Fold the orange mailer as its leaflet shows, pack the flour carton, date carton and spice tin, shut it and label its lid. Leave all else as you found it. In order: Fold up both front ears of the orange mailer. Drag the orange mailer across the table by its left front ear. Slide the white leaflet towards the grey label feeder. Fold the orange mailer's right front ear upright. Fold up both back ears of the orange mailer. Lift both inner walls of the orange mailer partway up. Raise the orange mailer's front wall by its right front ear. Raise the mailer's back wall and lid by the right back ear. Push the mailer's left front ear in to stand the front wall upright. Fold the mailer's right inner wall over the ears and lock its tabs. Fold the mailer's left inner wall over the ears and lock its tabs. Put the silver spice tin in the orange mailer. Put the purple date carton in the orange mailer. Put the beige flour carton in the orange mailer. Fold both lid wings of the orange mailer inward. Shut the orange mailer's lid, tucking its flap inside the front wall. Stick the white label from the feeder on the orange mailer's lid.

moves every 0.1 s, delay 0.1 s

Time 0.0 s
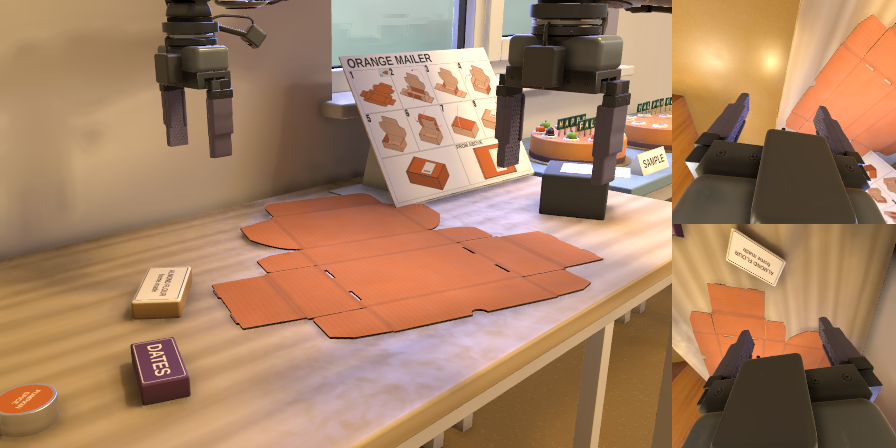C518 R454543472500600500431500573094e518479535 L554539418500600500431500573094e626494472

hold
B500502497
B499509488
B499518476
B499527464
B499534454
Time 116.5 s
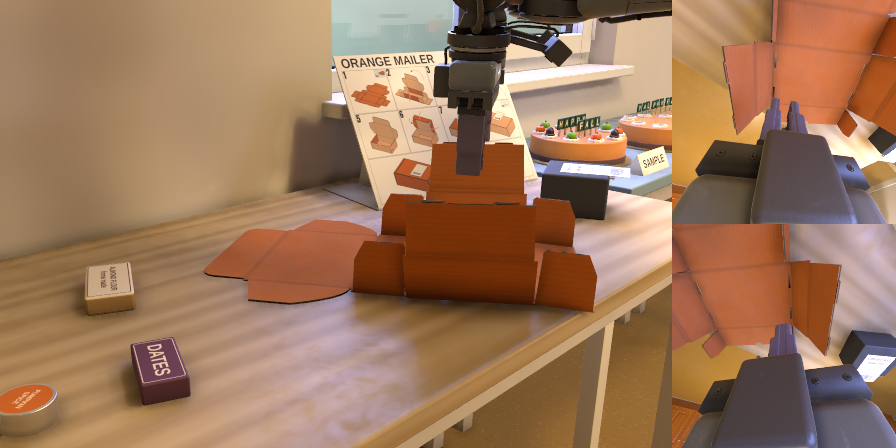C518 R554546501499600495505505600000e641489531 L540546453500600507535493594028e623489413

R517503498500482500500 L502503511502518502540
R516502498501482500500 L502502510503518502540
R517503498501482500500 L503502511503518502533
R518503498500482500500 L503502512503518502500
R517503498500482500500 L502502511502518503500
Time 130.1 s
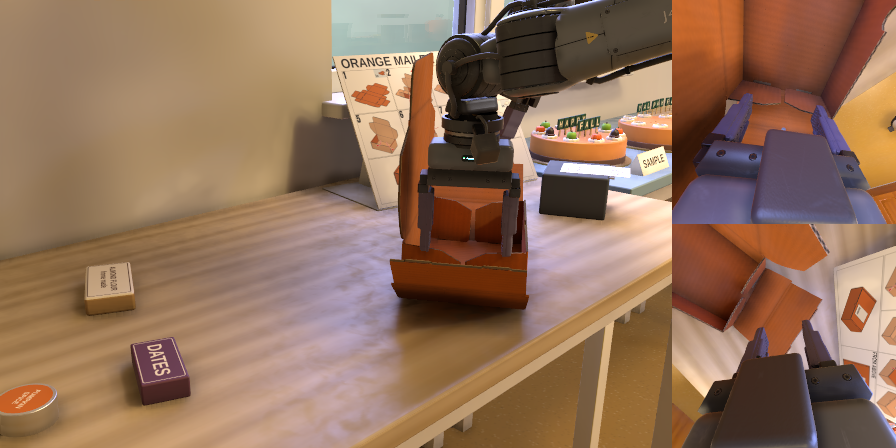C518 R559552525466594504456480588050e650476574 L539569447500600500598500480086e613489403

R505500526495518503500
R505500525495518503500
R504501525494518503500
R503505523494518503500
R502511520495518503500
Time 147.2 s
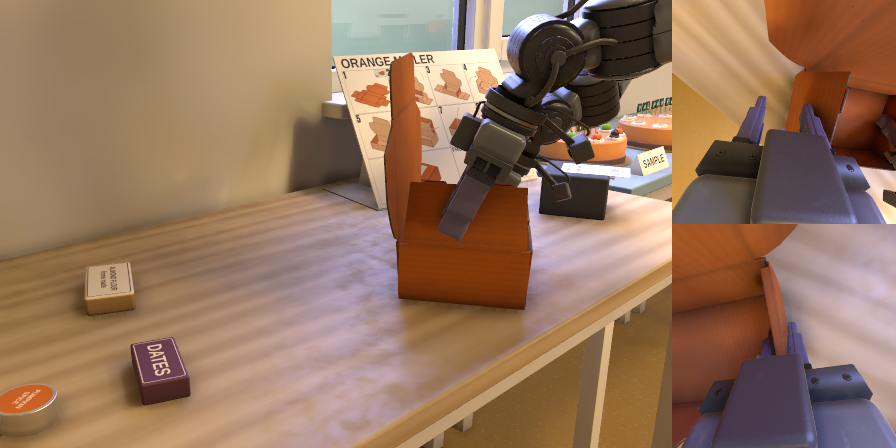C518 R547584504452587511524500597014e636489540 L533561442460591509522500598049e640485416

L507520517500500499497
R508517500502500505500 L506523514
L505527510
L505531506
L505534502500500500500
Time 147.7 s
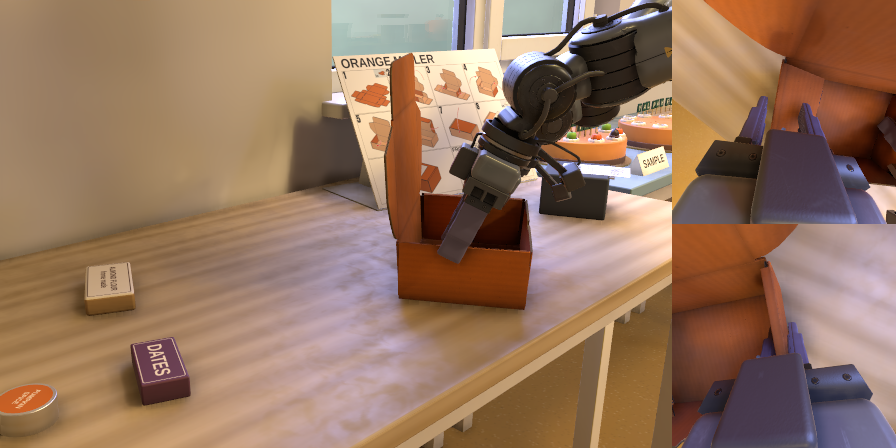C518 R547584504452587511524500597014e636489540 L535572450460591509522500598046e637486420

L504533499
L503526496500500500488
L502514493
L503505493500500499465
L502502490
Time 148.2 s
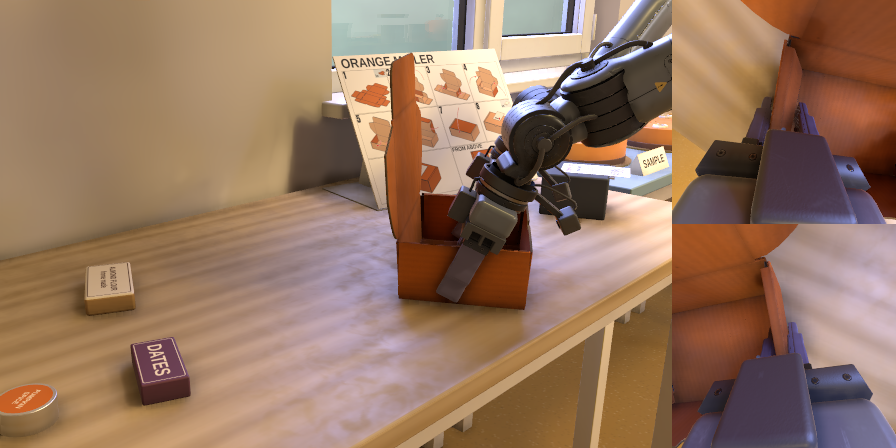C518 R547584504452587511524500597014e636489539 L535584449460591510522499598030e631487421

L502502491
L503502495
hold
hold
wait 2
L504503499498500500511
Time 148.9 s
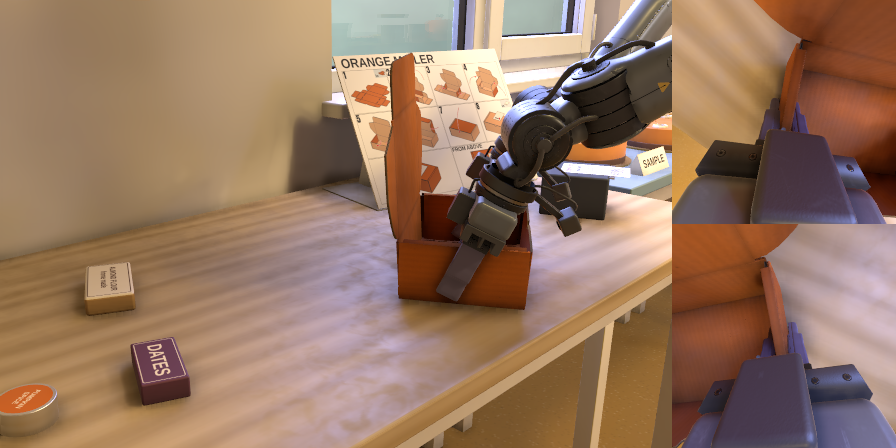C518 R547584504452587511524500597014e636489540 L534583447460591510522499598015e631487420

L504504500
L504504501
L504504501499500500492
L503502499499500500490
L502499496499500500474
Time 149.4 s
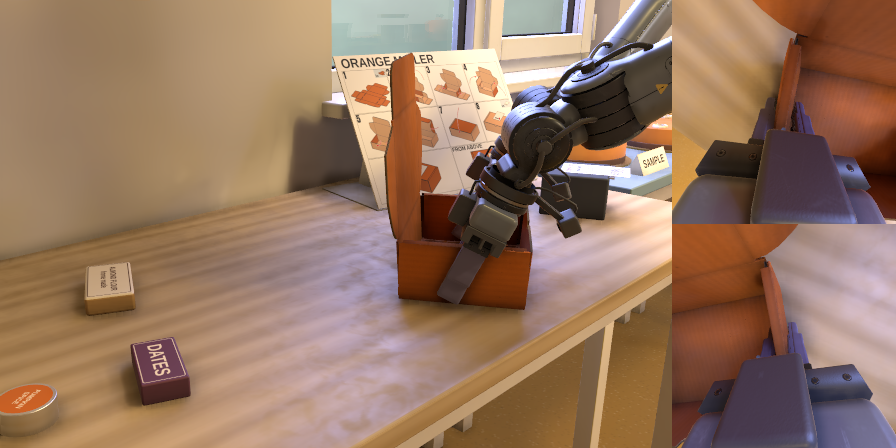C518 R547584504452587511524500597014e636489539 L535584448460591509522500598026e631487420

L502499496
hold
hold
hold
hold
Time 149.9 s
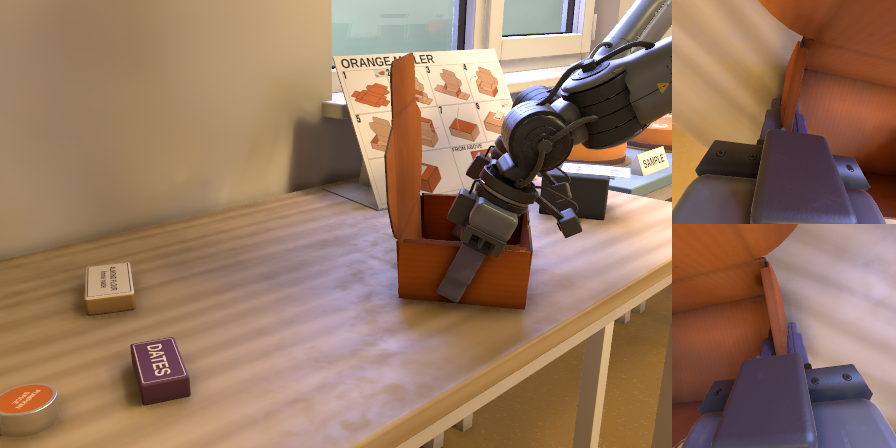C518 R547584504452587511524500597014e636489540 L534584447460591509522500598013e631487420

hold
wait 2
L504503500501500504507
L504504499502499507500
L504506499503499510500
L505509498503500511507
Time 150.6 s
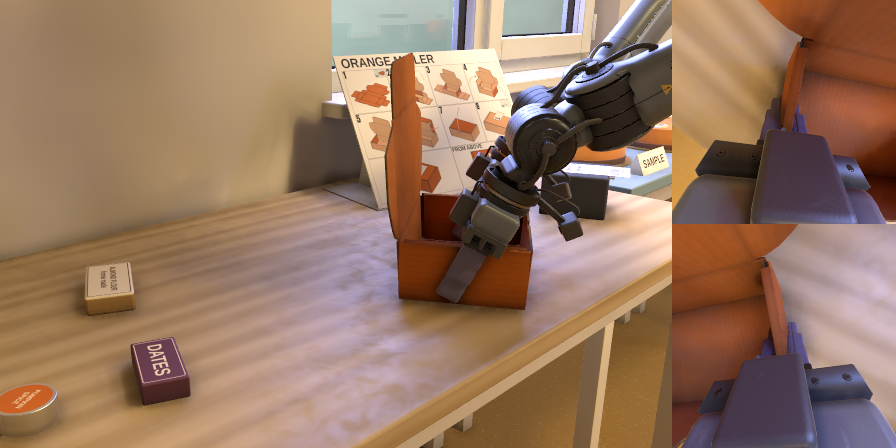C518 R547584504452587511524500597014e636489540 L534584447455589510522500598014e633487419

L507512498502500508507
L509515498
hold
L509516497501500504500
hold
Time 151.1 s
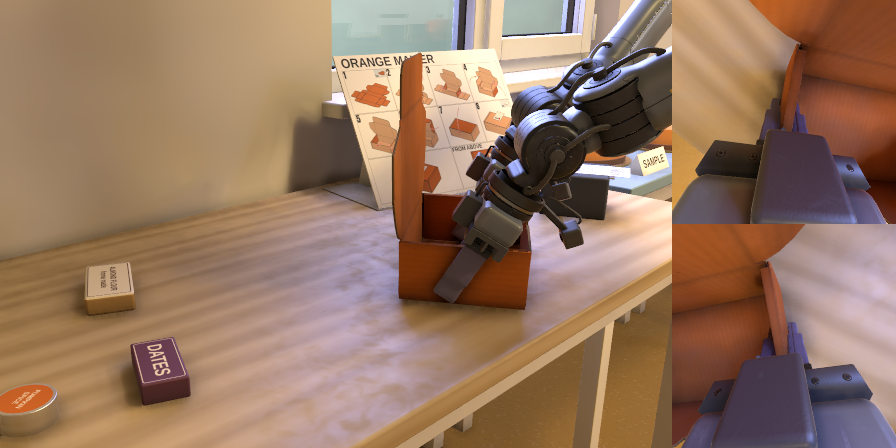C518 R547584504452587511524500597014e636489540 L533584447451587511522500598014e633487419

hold
hold
hold
R506507500501499503510 L509506498500500502510
R503498500501498501500 L509498498500500501500
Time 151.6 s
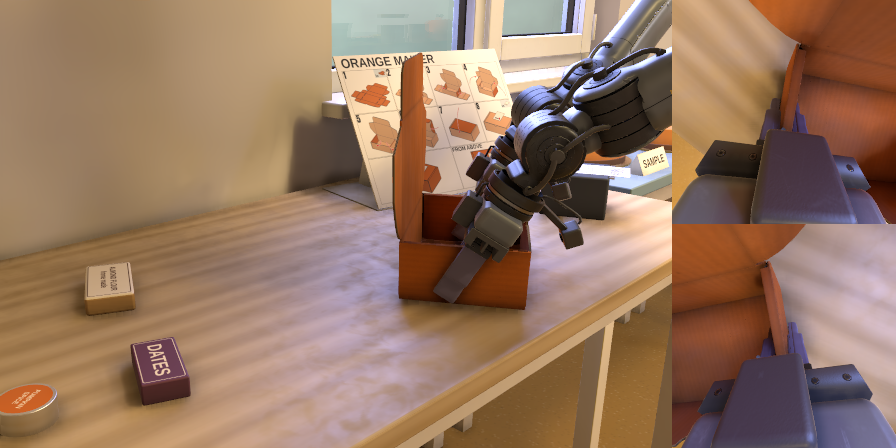C518 R547584504453587511523500597014e636489540 L533584447452587511522500598014e633487419

R501496500 L505496499501500502500
R497494500 L499493500
R497480500500500501500 L498477500500501500500
R500464500499500498500 L500460500499501498540
R500456500499500497500 L500452498499499497540
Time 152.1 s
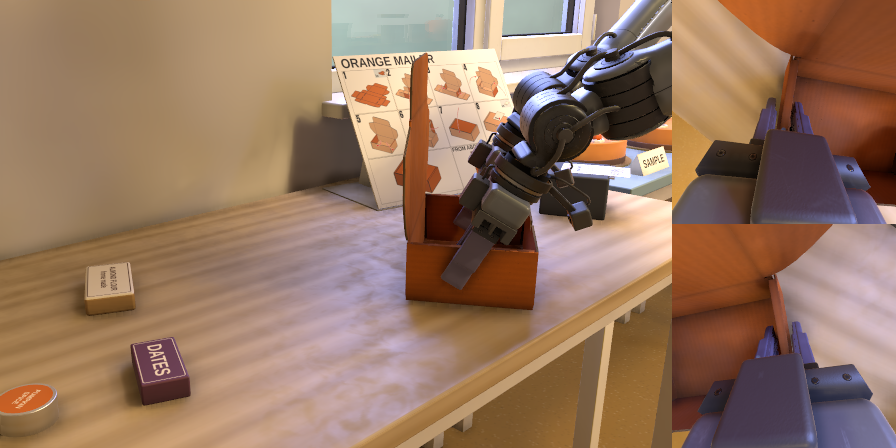C518 R548577504453588510521500598024e638489542 L535576447454588510522500598031e637486419

R500455498500500496500 L501455491499498496540
R502457490500498495500e495499512 L503468473500494497528
R505459483499495495500e489499511 L505482457500491498500
R507461478499493495500e483499510 L506490449500489498500e514494499
R506465478499493495500e476499509 L506491448500489498500
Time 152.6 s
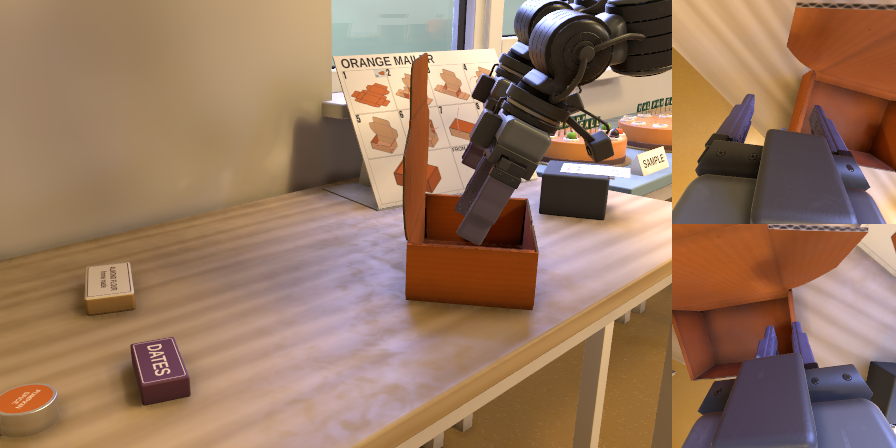C518 R550552499460591507517500599024e638488549 L537558433458590505512500599080e645484416

R503479486500496496500e482500505 L507492449501489498500
L507492448501488499500
L508492449500488499500
L507492449500489499500
L506492449500489498500
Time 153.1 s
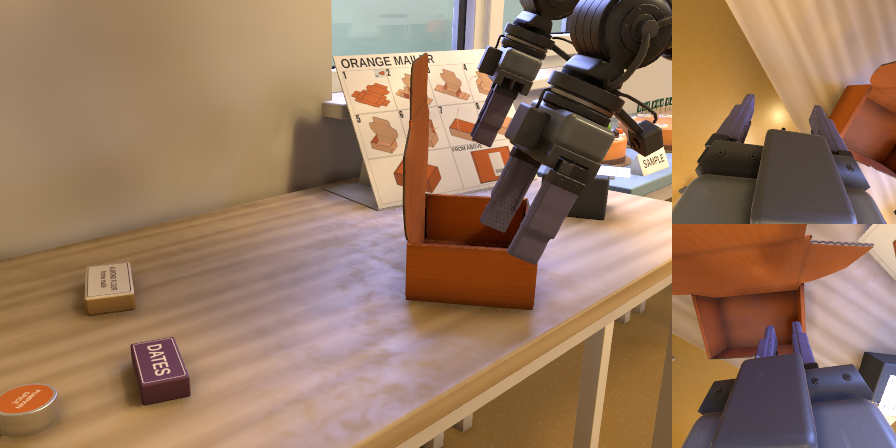C518 R551545494464593504512500599024e631487551 L541553405460592497490498599080e651481418

R500500500 L506492449500489498500e495503495
L506491449500489499500e493504494
L507491448500489499500
L507491450500489499500
L507492450500489498500
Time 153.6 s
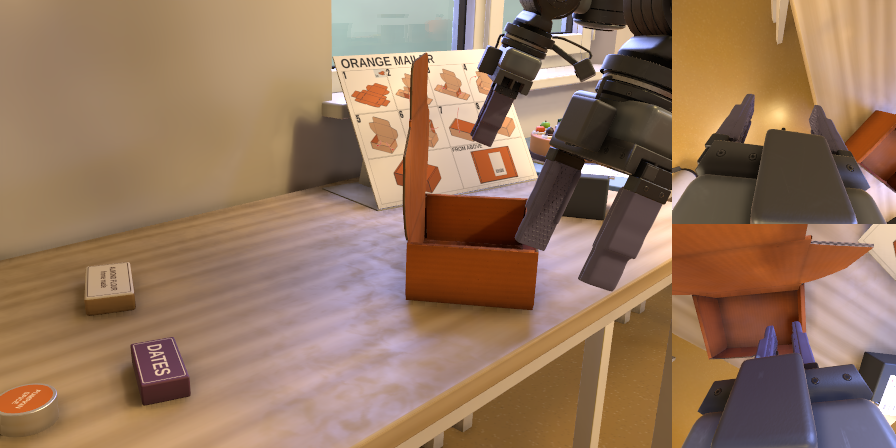C518 R551545494464593504512500599024e631487552 L545548377464593490469498595080e647483419

L507492448500488498500
L507491449500488498500
L507491449500489498500
L507491449500489499500
L507491450500489499500
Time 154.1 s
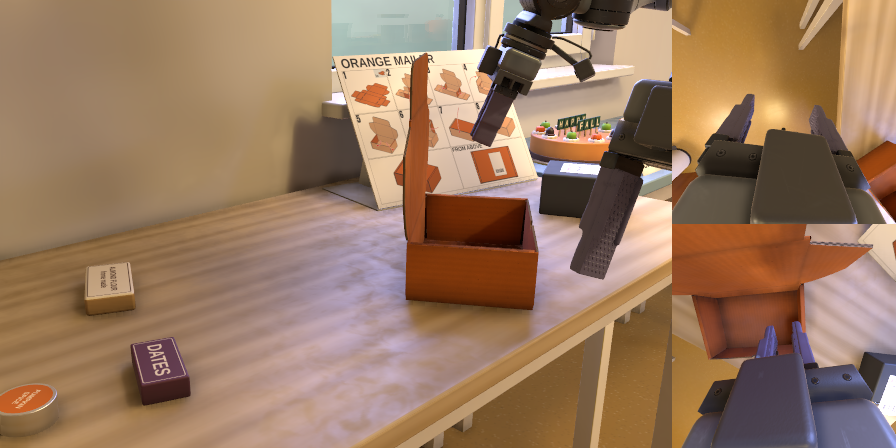C518 R551545494464593504512500599024e631487552 L549543349469594483449499586080e631488418

L507492455500490498500
L504494471500494499500
L502498488
L501500498500499500500
hold
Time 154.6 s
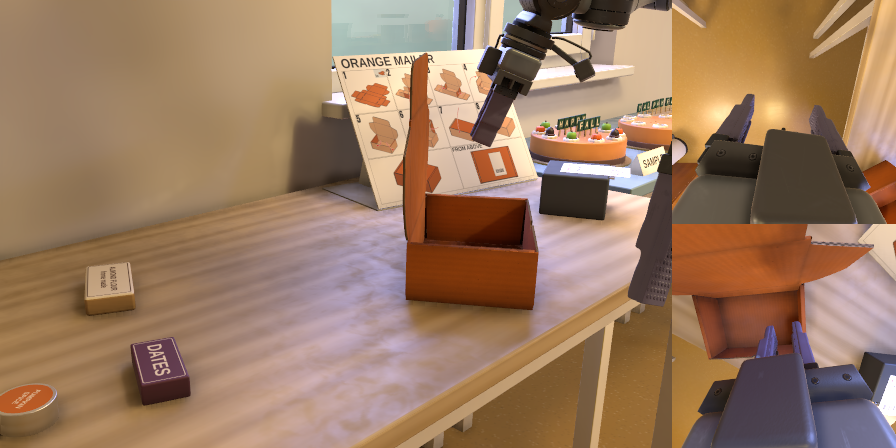C518 R551545494464593505512500599024e631487552 L552540333473594480440499580080e619489412

L500500500
hold
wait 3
R499500500
hold
hold
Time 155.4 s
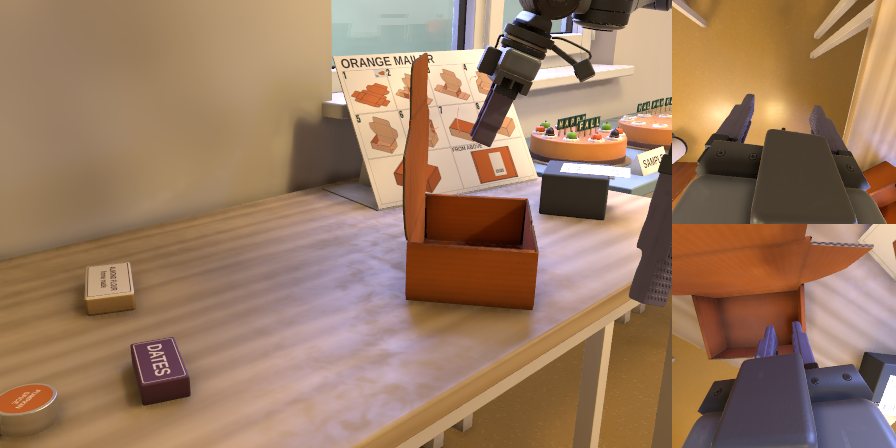C518 R551545494464593505512500599024e631487551 L552540333473594480439499579080e620489412

hold
B501499496
B505498486
B509496472
B514493458
B518490446
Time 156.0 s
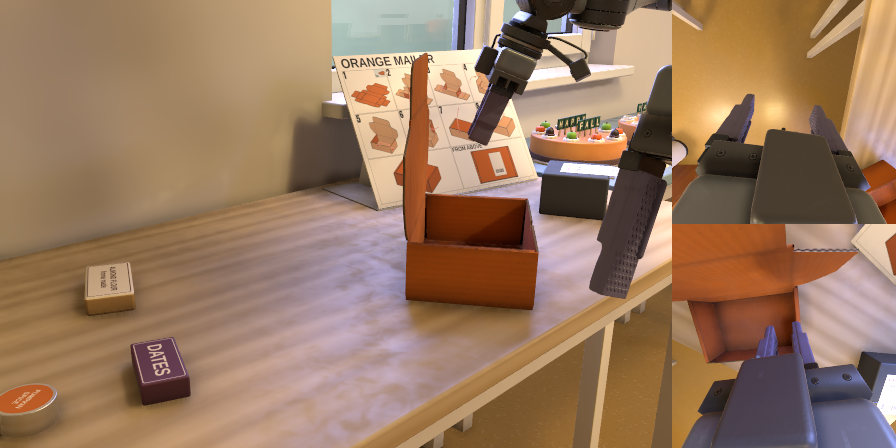C518 R550545500464593507518500598024e634487554 L541540339472594482444499583080e612489416

B521489437
B522488432
B523488429
B523488430
B521488434
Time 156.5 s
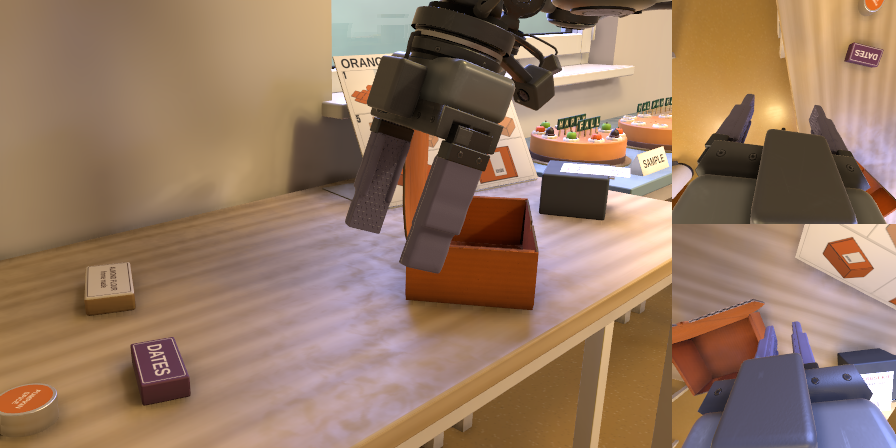C518 R549545529467593515541500591024e644487559 L501540375468594489466499594080e588489432

B519489442
B516492452
R500500499 B512494464
B507497479
hold
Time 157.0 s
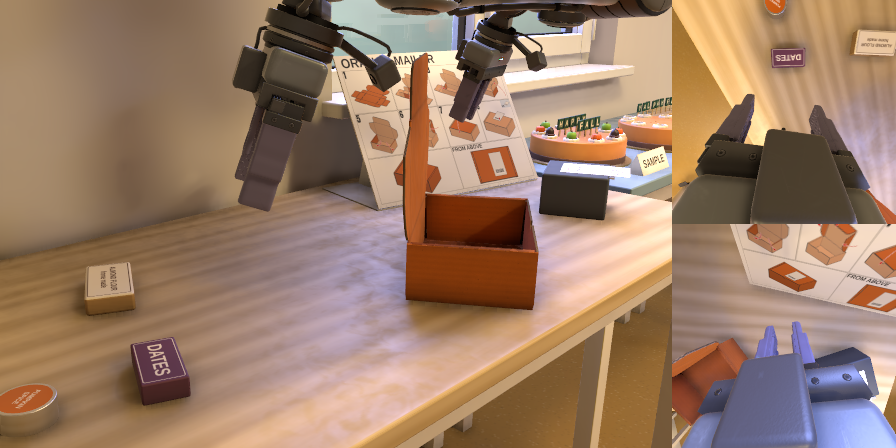C518 R553545549470593521557500582024e651487562 L479540406467594495484499599080e576489444

hold
hold
hold
hold
hold
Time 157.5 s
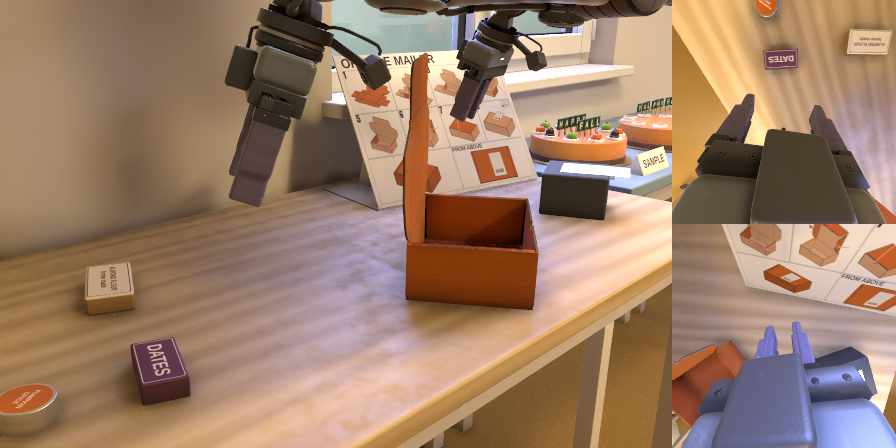C518 R554545550470593521558500582024e652487562 L478540408467594495485499599080e575489445

R500501500 L500501500
R500506500e500506500 L500506500e500506500
R500513500e500514501 L500513500e500514500
R500520500e500520499 L500520500e500520499
R500525500e502522496 L500525500e502521497
R500526500e502522495 L500526500e503521497
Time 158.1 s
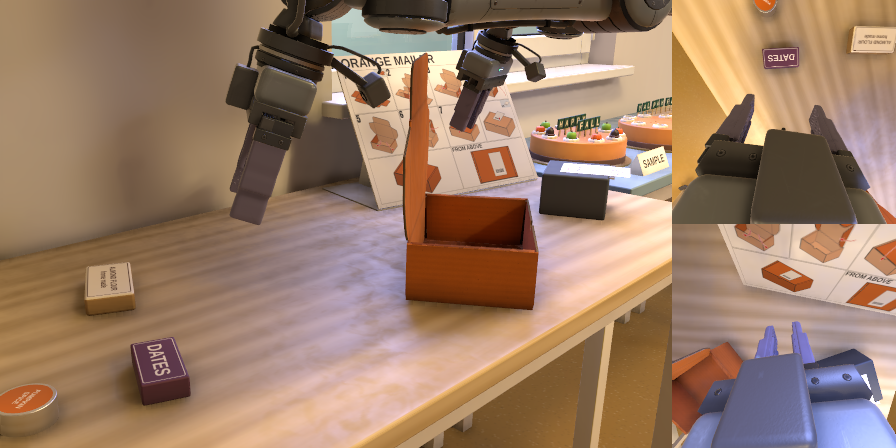C518 R554550550470593521558500581024e652493561 L478546408467594495485499599080e575494444

R500523500e501521498 L500523500e501521499
R500520500e500520501 L500520500e500521500
R500520500e500520501 L500520500e500520500
R500519500e500520501 L500519500e500520501
R500514500e498519505 L500514500e497520505
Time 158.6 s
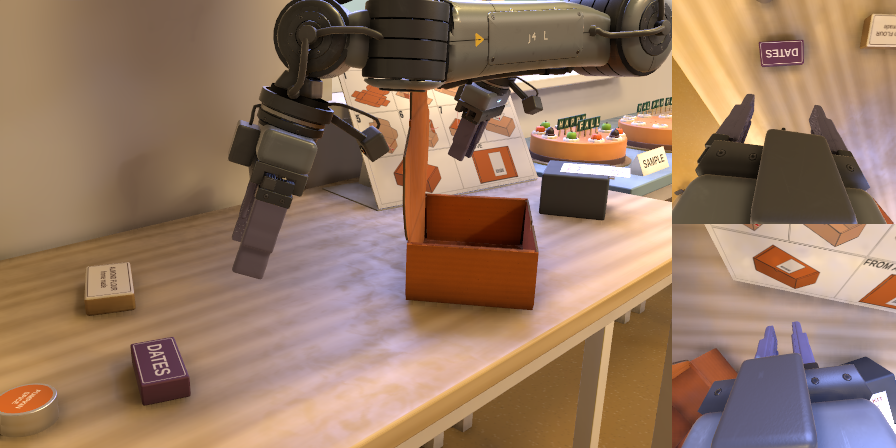C518 R554563550470593521558500581024e652504560 L478558408467594495485499599080e576506443

R500506500e497512506 L500506500e496514506
Re498504503
hold
hold
hold
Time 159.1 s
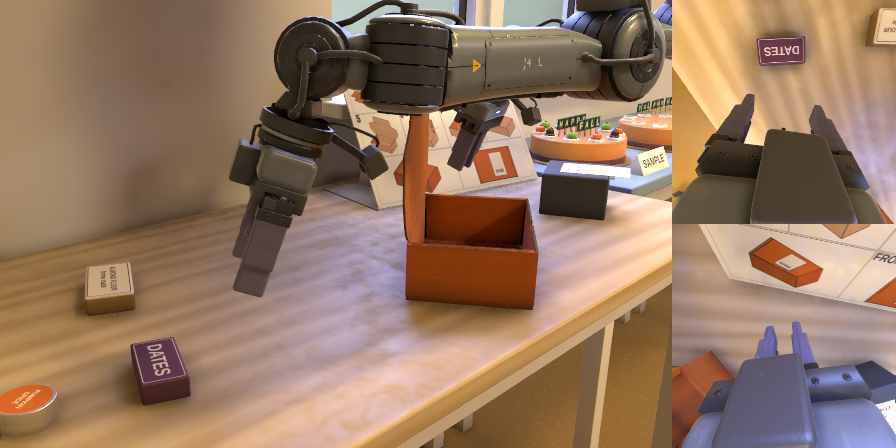C518 R554567550470593521558500582024e651510562 L477562408466594496485499599080e575512445

L482504491500499500500
L464507481500498499500
L456506477500498499500
L457507478500498500500
L459508479500498500500
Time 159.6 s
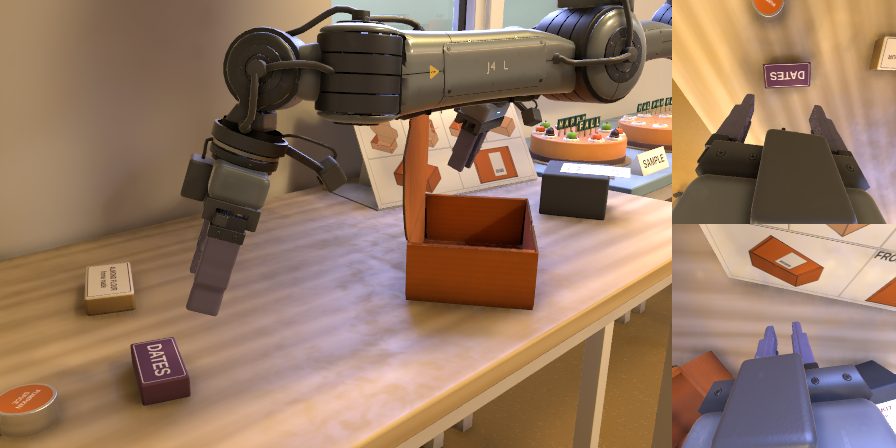C518 R554567549470593521558500582024e652510562 L465564401468594495483499598080e564511436

R500501500 L458507479500498499500
L457506479500498499500
L457507479500498500500
L459507480500498500500
L463506481499498500500
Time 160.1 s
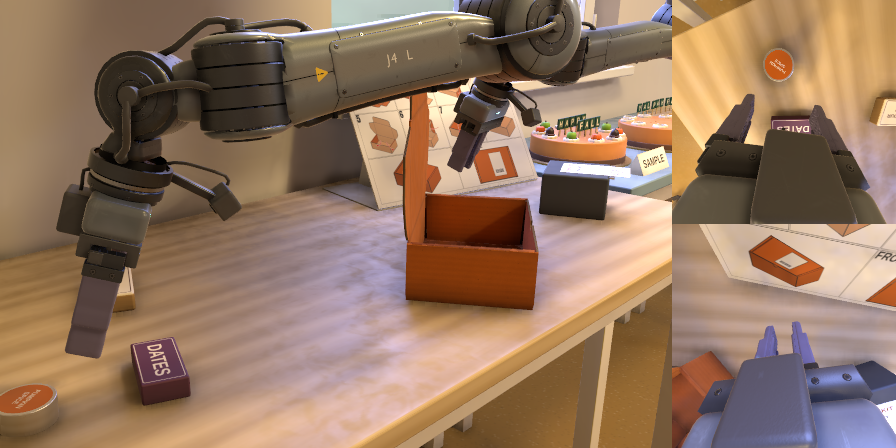C518 R554567550470593521558500582024e652510562 L440569388469595494478499598080e536500420

L476504488
L491502495500499500500
hold
hold
hold
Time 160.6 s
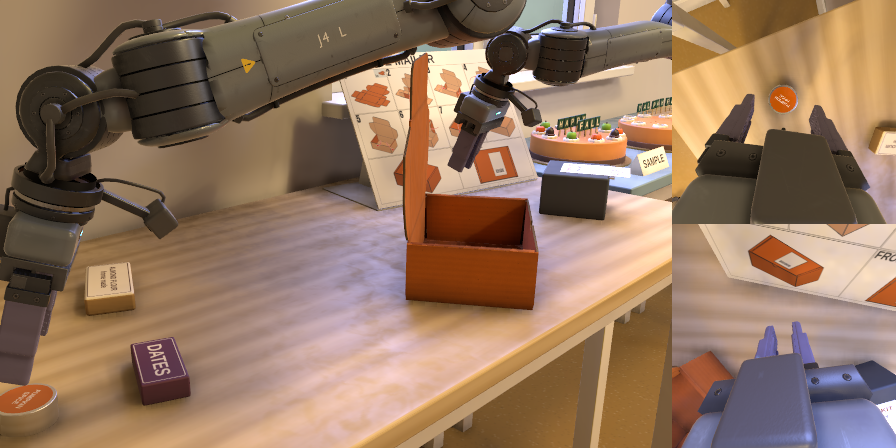C518 R554567550470593521558500581024e652510562 L431570383470595493477500597080e529495417

L499524501
L499544502
L500537502
L500520500
L500509499
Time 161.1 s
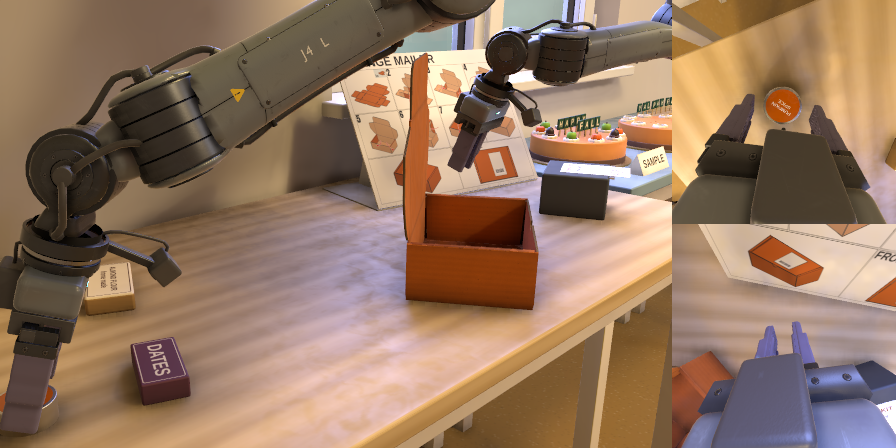C518 R554567550470593521558500581024e652510562 L431584384470595493477500597080e521489416

hold
hold
L500500500500500500497
hold
hold
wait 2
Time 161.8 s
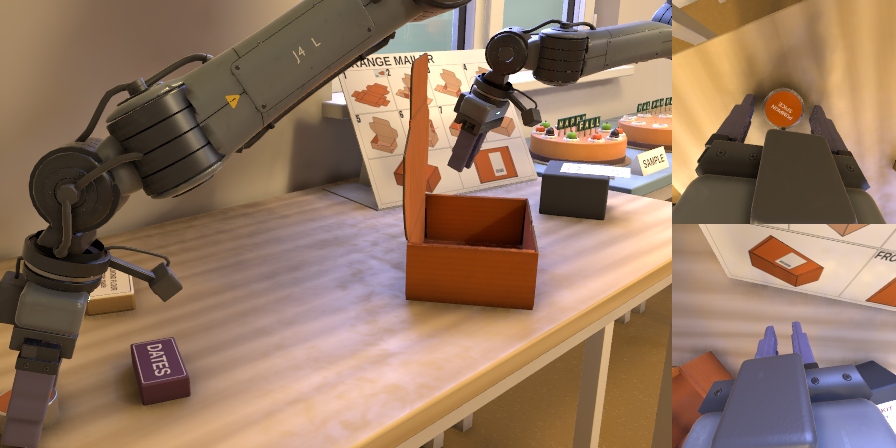C518 R554567550470593521558500581024e652510562 L431586383470595493477500597077e520489416

L500500500500500500497
hold
L500500500500500500497
hold
L500500500500500500497
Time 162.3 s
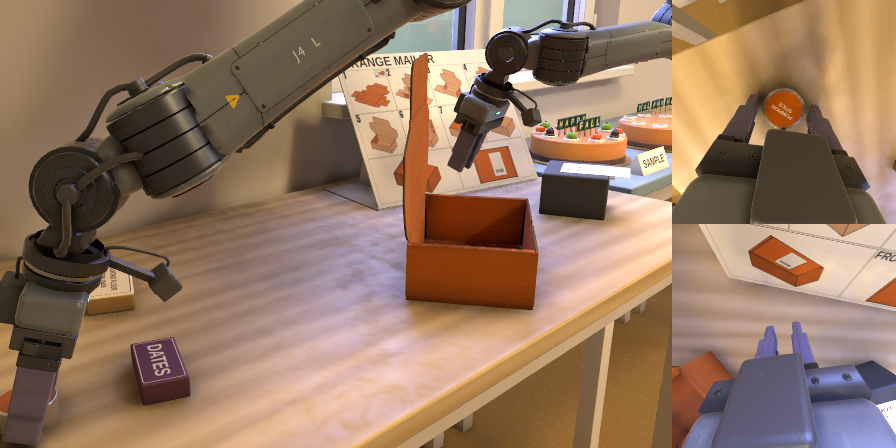C518 R554567550470593521558500581024e652510562 L431586383470595493477500597071e520489416

hold
L500500500500500500497
hold
L500500500500500500497
hold
